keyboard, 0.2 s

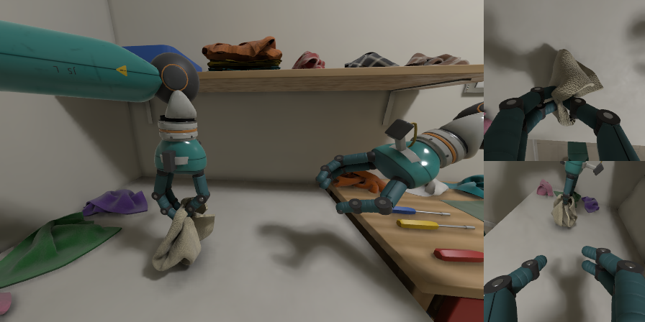R 173 145 271, -84 53 10, -7 -29 95, 49, tips 0 -34 145, 12 33 147, -12 33 147. L -113 190 277, -5 100 3, 99 5 -15, 3, tips 0 4 143, 12 -16 145, -12 -15 146. Base. Head 3 17. Camera 1085, 0 30 96, 100 0 0

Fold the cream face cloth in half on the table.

R> a2 k2 e1 x1 L> r22 i1 e1 l3 x2
